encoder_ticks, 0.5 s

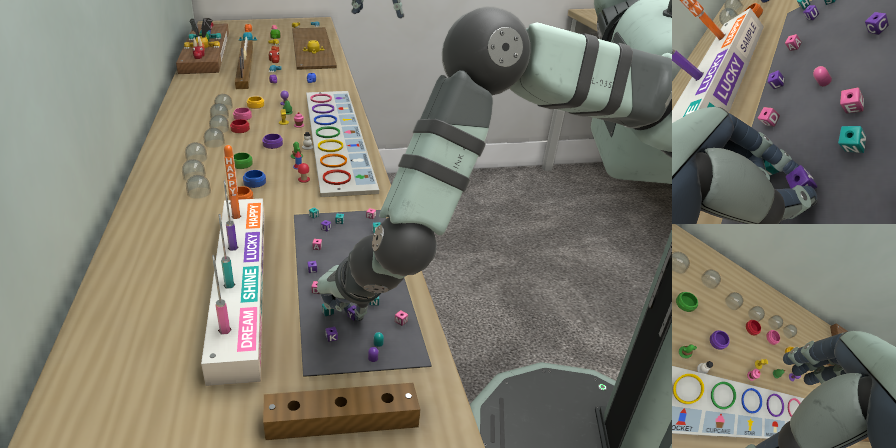R joints 156 30 36 97 58 -17 -18, 546 -265 331, 0 0 -100, 97 -26 0, 81, tips 13 -10 103, 18 89 104, 3 90 105, -11 90 102. L joints 114 15 -32 93 -61 -3 -40, 486 293 17, -13 -19 -97, -83 56 0, 4, tips 13 -27 105, 13 -50 106, 5 -37 56, -8 -34 51. Torso joints 700. Base. Camera 361 940 600, 19 -82 -54, -98 -22 -1
3826,2384,2456,3150,2706,1853,1841,81,13,-10,103,18,89,104,3,90,105,-11,90,102,3345,2222,1685,3107,1359,2011,1595,4,13,-27,105,13,-50,106,5,-37,56,-8,-34,51,700,0,0,2048

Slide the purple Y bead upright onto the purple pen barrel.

3826,2384,2456,3149,2706,1853,1841,81,13,-10,103,18,89,104,3,90,105,-11,90,102,3469,2150,1698,3133,1441,2013,1791,0,14,-35,102,14,-42,104,5,-38,54,-8,-35,48,700,0,0,2048
